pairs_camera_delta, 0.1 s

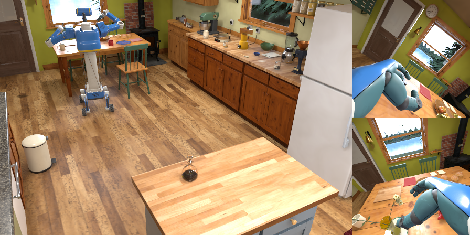R -1236 -1532 4915, -76 63 19, -5 -34 94, 75, tips 15 2 125, 21 92 125, 4 92 125. L -1693 -1379 4819, 54 -21 81, 84 23 -50, 21, tips 17 -22 106, 17 -72 108, 6 -43 74. Base. Camera 1276, 0 -88 -47

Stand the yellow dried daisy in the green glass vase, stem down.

R: position x=+0 y=+0 z=+0 rotation rx=+0.0 ry=+0.0 rz=+0.0 grip=-1 thumb thumb_x=+0 thumb_y=+0 thumb_z=+0 index index_x=+0 index_y=+1 index_z=+0 middle middle_x=+0 middle_y=+0 middle_z=+0 | L: position x=-26 y=-1 z=-11 rotation rx=+0.6 ry=-1.0 rz=+0.9 grip=+1 thumb thumb_x=+0 thumb_y=+0 thumb_z=+0 index index_x=+0 index_y=+0 index_z=+0 middle middle_x=+0 middle_y=+0 middle_z=+0 | base forward=+0 left=+0 turn_left=+0.0
